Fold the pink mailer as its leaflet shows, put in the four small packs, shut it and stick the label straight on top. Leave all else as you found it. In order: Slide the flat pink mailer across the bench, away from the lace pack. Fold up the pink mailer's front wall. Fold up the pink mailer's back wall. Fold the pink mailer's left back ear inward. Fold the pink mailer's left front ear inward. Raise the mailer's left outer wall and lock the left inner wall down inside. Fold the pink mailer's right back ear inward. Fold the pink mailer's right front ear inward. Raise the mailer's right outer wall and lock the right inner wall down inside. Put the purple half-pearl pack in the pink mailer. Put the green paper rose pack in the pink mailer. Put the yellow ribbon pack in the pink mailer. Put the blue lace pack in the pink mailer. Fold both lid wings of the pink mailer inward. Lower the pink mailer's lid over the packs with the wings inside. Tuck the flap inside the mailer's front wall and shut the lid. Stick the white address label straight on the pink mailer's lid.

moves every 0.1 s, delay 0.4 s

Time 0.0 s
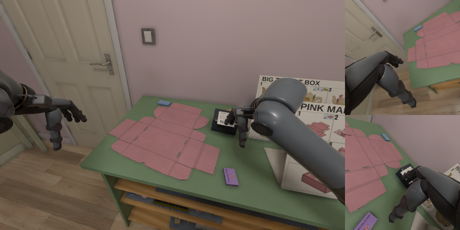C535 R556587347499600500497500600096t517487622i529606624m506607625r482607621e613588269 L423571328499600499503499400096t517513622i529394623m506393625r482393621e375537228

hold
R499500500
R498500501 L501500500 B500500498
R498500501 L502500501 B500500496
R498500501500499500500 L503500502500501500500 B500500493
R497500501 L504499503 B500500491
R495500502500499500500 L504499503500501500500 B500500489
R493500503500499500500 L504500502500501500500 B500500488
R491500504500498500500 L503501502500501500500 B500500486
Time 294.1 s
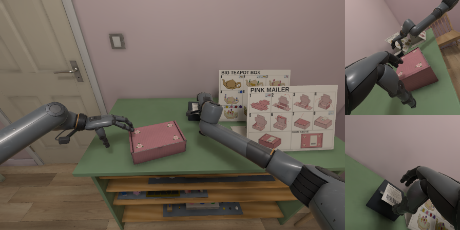C535 R536600415503581559506441581067t517505623i527589625m506589624r484589621e588587295 L443606359539591513420541457096t516513622i529394623m506393625r482393622e378573260

R502527512i499495500m500495500r500495500
R502511518t500504500i500495500m500495500r500495500
R500500511t500504500i500495500m500495500r500495500
R500495502t500504500i500495500m500495500r500495500
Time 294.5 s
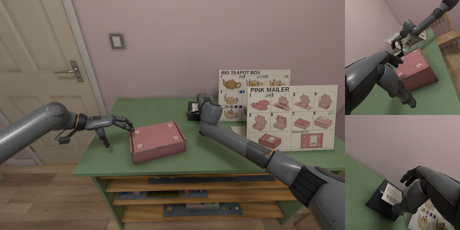C535 R537603415503581559506441581065t517506623i527587625m506588624r484588621e588589295 L443606359539591513420541457096t516513622i529394623m506393624r482393622e378573260

R500493498t500504500i500495500m500495500r500495500
R500494498t500504500i500495500m500495500r500495500
R500496499t500504500i500495500m500495500r500495500
R500496499t500504500i500495500m500495500r500495500
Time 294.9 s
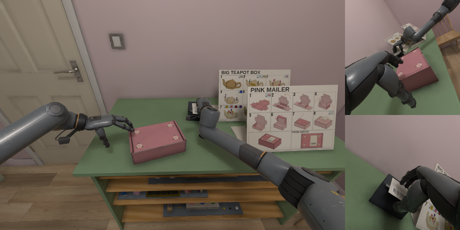C535 R537610421503581558506441581052t517512623i527580625m506581624r484581621e583590296 L443606359539591513420541457096t516513622i529394623m506393625r482393622e378573260

R500496498t500504500i500495500m500495500r500495500
R500496498t500504500i500495500m500495500r500495500
R500498498t500504500i500495500m500495500r500495500
R500499498t500504500i500495500m500495500r500495500
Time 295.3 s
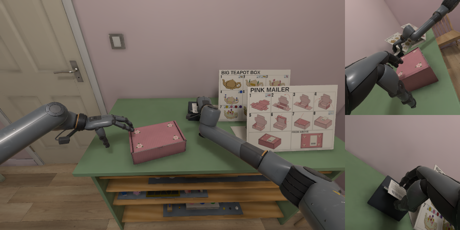C535 R537608420503581559506441581041t517517623i526574625m506575624r485575621e584590296 L443606359539591513420541457096t516513622i529394623m506393625r482393622e378573260

R500500498t500504500i500495500m500495500r500495500
R500500498t499504500i500495500m500495500r500495500
R500500498t499504500i500495500m500495500r500495500
R500499498t500505500i500495500m500495500r500495500
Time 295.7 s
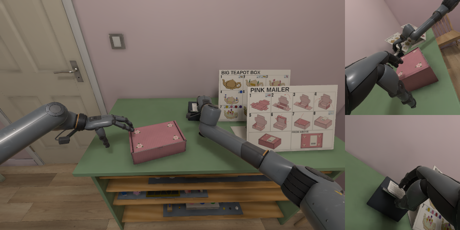C535 R537606419503581559506441581030t517522624i525568625m506569624r485569621e584590296 L443606359539591513420541457096t516513622i529394623m506393624r482393622e378573260

R500499498t500505500i500495500m500495500r500494500
R501500498t500505500i500495500m500495500r500494500
Rt500505500i499495500m500495500r501494500
R500500499t500505500i499494500m500495500r501494500
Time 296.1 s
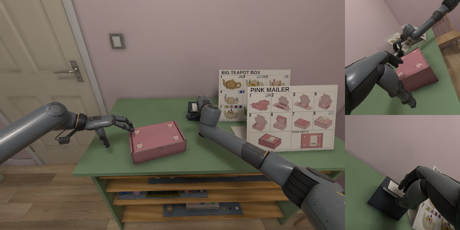C535 R537607419503581559506441581019t517526624i525562625m506563625r486563621e585590296 L443606359539591513420541457096t516513622i529394623m506393625r482393622e378573260

Rt500505500m500495500
Rt500505500
Rt500505500
R500499501t500506500
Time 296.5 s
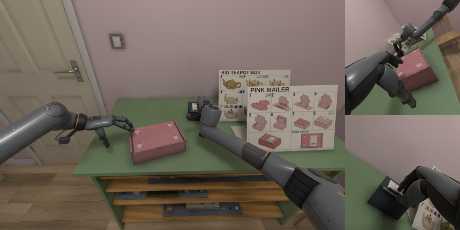C535 R537606418503581559506441581007t517532624i524556625m506556625r487556621e585590295 L443606359539591513420541457096t516513622i529394623m506393624r482393622e378573260

R500492504t500504499i500497499m500498499r500497500e501492504
R501484507t501508497i499493498m500496498r500496499
R501479507t502512495i499491496m500495497
R500478506502500500500t502513495i499491496r500498500
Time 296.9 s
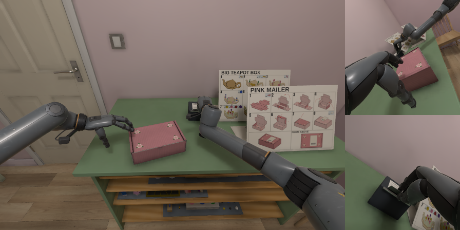C535 R537606418503581559506441581000t517536624i524553625m506553625r487552621e586590295 L443606359539591513420541457096t516513622i529394623m506393625r482393622e378573260

R500475504505500500500t502514495i499491497m500495498
R500473501507500500500
R500469497507500499500
R500468494504500499500
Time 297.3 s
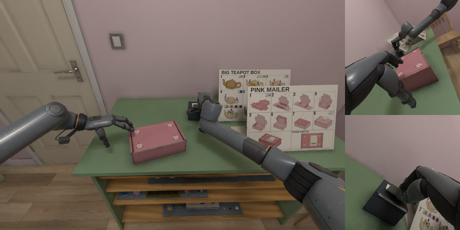C535 R537600420503581559506441581000t517538624i524551625m506552625r487548621e585586297 L443606359539591513420541457096t516513622i529394623m506393624r482393622e378573260

R500479495502500500500
hold
hold
hold
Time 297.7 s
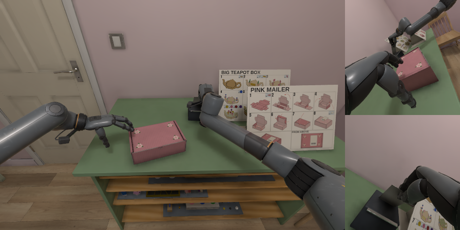C535 R537588421503575566506434575000t516538623i524550625m506551625r487547621e586584298 L443606359539591513420541457096t516513622i529394623m506393625r482393622e378573260

R500500500
R498499498e502497500 L501501501
R486499487500497500500e505498498 L504505509
R473498476500494500500 L508508515
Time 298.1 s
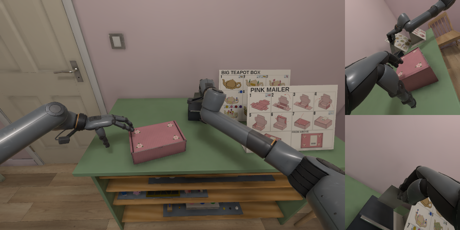C535 R537583420503574567506433574000t516538623i524550625m506551625r487547621e587583298 L443606359539591513420541457096t516513622i529394623m506393625r482393622e378573260

R467499470500493500500 L507506511
R467499470500493500500
R467498469500492500500
R466498469499492500500e502502498
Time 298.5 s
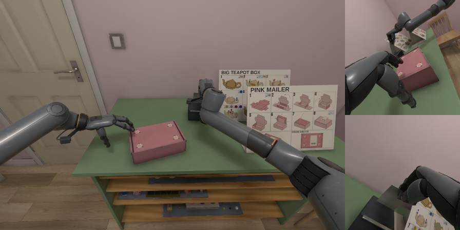C535 R536583419503574567506433574000t516538623i524550625m506551625r487547621e588582298 L443607360539591513420541457096t516513622i529394623m506393624r482393622e379574262

R467499471499493500500e500502499
R467498471500493500500e498503500 L500500501
R467499470500493500500
R467499470500493500500
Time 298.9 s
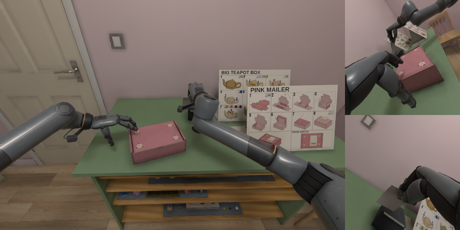C535 R520582404495574567496433574000t516538623i524550625m506551625r487547621e590586295 L445609363539591513420541457096t516513622i529394623m506393624r482393622e381576264

R467498471500492500500
R467498470500492500500
R467499470499493500500e492501504
R470499473499493500500
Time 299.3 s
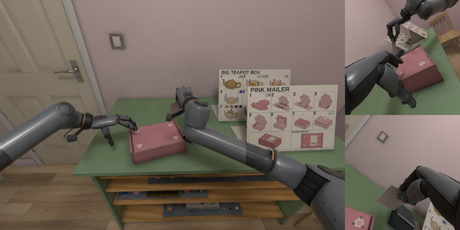C535 R505581390487574566488433573000t516538623i524550625m506551625r487547621e589587295 L445609363539591513420541457096t516513622i529394623m506393624r482393622e381575264

R481498483
hold
hold
hold
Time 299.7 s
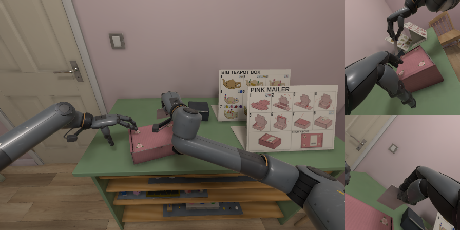C535 R490581377480574564480433572000t516538623i524550625m506551625r487547621e585589296 L445609363539591513420541457096t516513622i529394623m506393624r482393622e381575264

hold
R500509499500501502500
R500518499499502503500
R500518499
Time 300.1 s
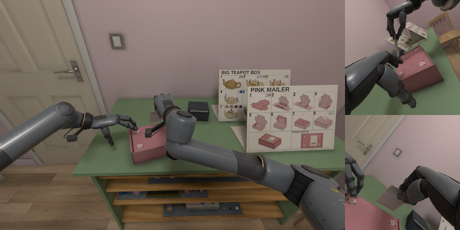C535 R485580372478575563477433571000t516538623i524550625m506551625r487547621e583589297 L445609363539591513420541457096t516513622i529394623m506393624r482393622e381575264

R500512499500501501500
R500509499
R500509499
R501513497
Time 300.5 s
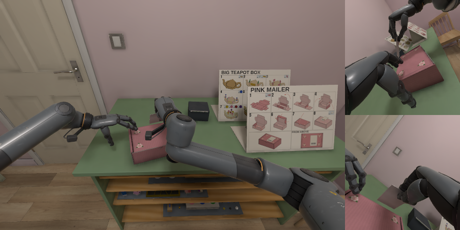C535 R485584372477574563480433572000t516538623i524550625m506551625r487547621e583592296 L445609363539591513420541457096t516513622i529394623m506393624r482393622e381575265

R502518494e505505494
R503521491
R504523490
R504524489
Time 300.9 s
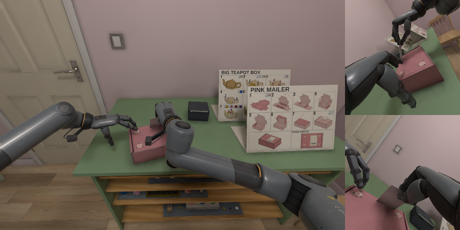C535 R485589372477574563481433572000t516538623i524550625m506551625r487547621e583595294 L445609363539591513420541457096t516513622i529394623m506393624r482393622e381575265

R503522490
R501514494
hold
hold
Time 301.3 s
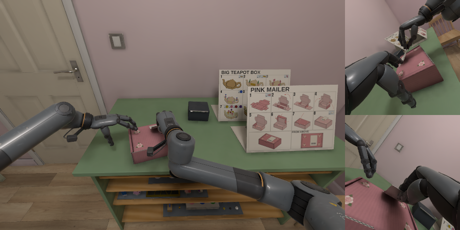C535 R486598369477574563481433572000t516538624i524550625m506551625r487547621e585598290 L445609363539591513420541457096t516513622i529394623m506393624r482393622e381575264

hold
Lt501501500i500499500
Lt500506497i501492496m500495498r500498499
Lt500515493i502484491m500488493r499492495
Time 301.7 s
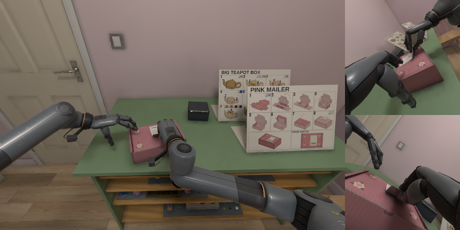C535 R487605366477574563481433572000t516538624i524550625m506551625r487547621e586602287 L445609363539591513420541457096t516513622i529394623m506393624r482393622e381575264

Lt500519488i502479485m500482488r498485490
Lt500517487i502483487m500482486r498484489
Lt500510491i501490490r498485488
Lm500493494r499490492
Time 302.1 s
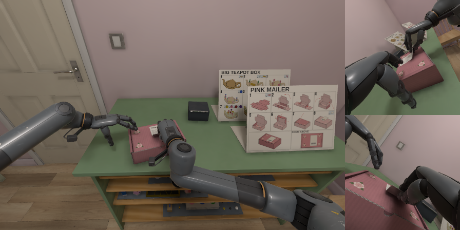C535 R487604366477574563481433572000t516538624i524550625m506551625r487547621e586601287 L445609363539591513420541457096t517515621i529393623m506392624r482393621e381575264

Lr499494495
Li500499499m500499499
Rt501507498i500497499m500498499 L506501503498500504500
R501498499t499500500i500501500m500499500 L516502509495501510500
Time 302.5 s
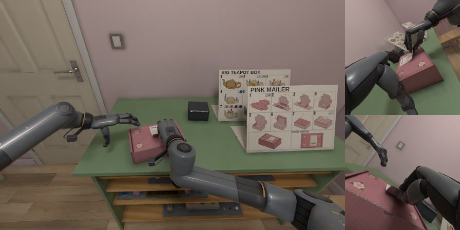C535 R487604366477574563481433572000t516538624i524550625m506551625r487547621e586601287 L445609363539591513420541457096t516535607i532372609m506372610r480375609e381575265

Rt500499500m500501500r500501500 L524502513494502514500
R501498500t500498500i500502501m500502500r500502500 L527502514494501515500
R500498500t500498500i500505502m500503500r500503500 L526503513494501515500
Rt500498500m500504500r500504500 L522505511495501513500
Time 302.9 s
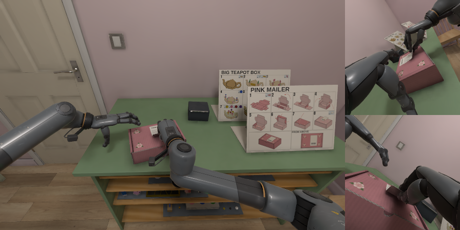C535 R487604366477574563481433572000t516538624i524550625m506551625r487547621e586601287 L446609364537592512419539456096t516536607i532370607m506369607r480369604e382575266

Rt501493500i501512501m500509500r499513501 L515511508497501509500
Rt501492499 L507517504
Rt501493499i501510500m500505500r499508500 L501520500
Ri500502499 L499522499e500506498
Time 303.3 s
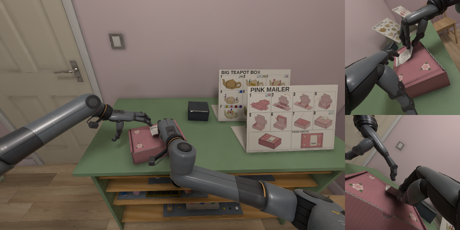C535 R487603366477574563481433572000t516535624i524551625m506553625r487549621e586601287 L456611369516599501412515456096t516536607i532370607m506369607r480369604e389571280

Rt500497500 L499519499
L499515499m500506504
R501500497t500499500 L499513500i500502501m500508506
R503500491 Li500503502m500509507r500502501
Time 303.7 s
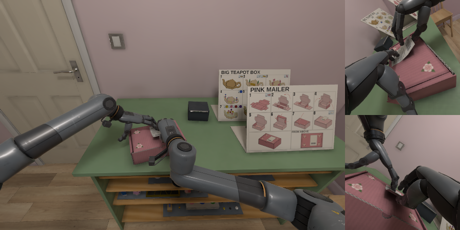C535 R487603366477574563481433572016t517529623i525561626m506561625r486561622e586601287 L460616371508600498410507456096t516536607i532370607m506369607r480369604e394573284

R505499486t500501500 L498511500496499504500m500511508
R505498484e509498495 Li500504503m500512509r500502501
R505498484 Li499505504m500514510
R505500485498500499500t500501501 Lm500515510
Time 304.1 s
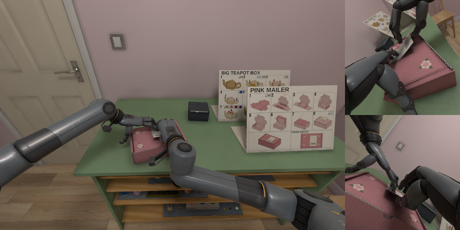C535 R487604366477574563481433572019t517526623i525562625m506561625r486562621e587601287 L461619372512599502411512457096t516536607i532368605m506363602r479368603e394574284

R502503484494499497500t500503501 Li499505504m500517510r500499500
R500505482488499495500t500504500 Lm500517510
R498507479484498493500 Li499505503m500518510
R497507478483498492500e496492510 L496513499495499505500m500519510
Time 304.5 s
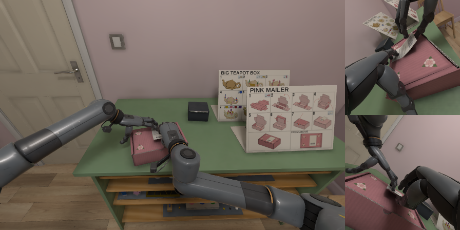C535 R489603359477574563481433572017t517528623i525562625m506561625r486562621e590602285 L461619372513599502411512457096t516536607i532368605m506362603r480370604e394575284

R498505483487498494500e496493509 Lm500520510
R498503493493499497500 Lm500521510
Lm500522510
Lm500523510
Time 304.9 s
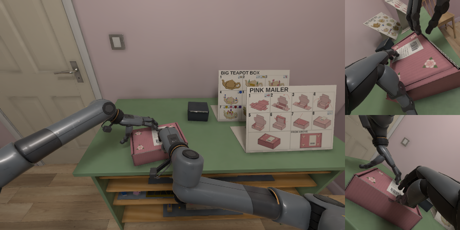C535 R490605350481584551475446580014t517531624i525562625m506561625r486562621e591601285 L461619373513599502411513457096t516536607i532370606m506364605r479369604e393575284

L495513499m500523510
Lm500523510
Li500502502
R499502504 Lm500524510
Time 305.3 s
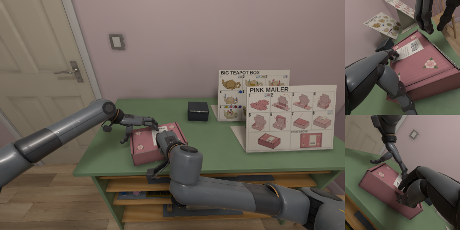C535 R489606344485591540471458586013t517532623i525562625m506561625r486562621e589599288 L461619373513599502411513457096t516536607i532371606m506365605r479369604e393574284

Li500501501
R499502503 Lm500524511
Lm500524511
Li500500501
